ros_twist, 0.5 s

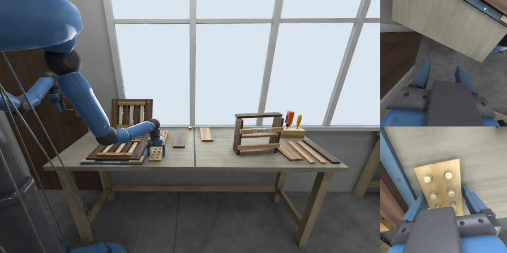R 360 -523 13, 0 1 -100, -23 -97 -1, 92. L 671 113 291, 6 -1 -100, -100 -1 -6, 63. Base. Camera -696 -516 648, 90 -21 -38, -23 -97 0

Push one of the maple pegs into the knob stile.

right_twist: {linear: {x: -0.004, y: 0.003, z: 0.056}, angular: {x: 0.00, y: 0.00, z: 0.00}}
right_gripper: {position: 0.092}
left_twist: {linear: {x: 0.000, y: 0.000, z: 0.000}, angular: {x: 0.00, y: 0.00, z: 0.00}}
left_gripper: {position: 0.063}
cmd_vel: {linear: {x: 0.000, y: 0.000}, angular: {z: 0.000}}
